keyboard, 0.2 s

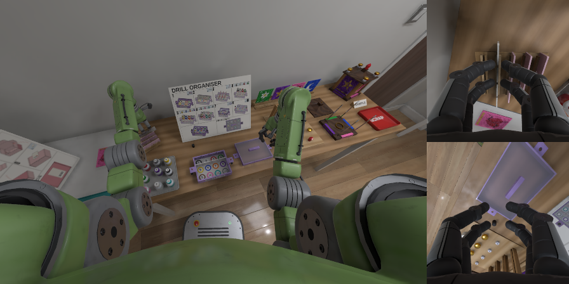R 270 582 371, 0 100 0, -80 0 60, 26, tips 18 -21 146, 18 21 147, -18 21 147, -18 -21 147. L -384 645 488, 0 100 0, 63 0 -77, 8, tips 18 12 146, 18 -12 147, -18 -12 146, -18 12 147. Base. Camera 704, 0 85 52, 100 0 0

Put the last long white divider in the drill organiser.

L> a1 f4
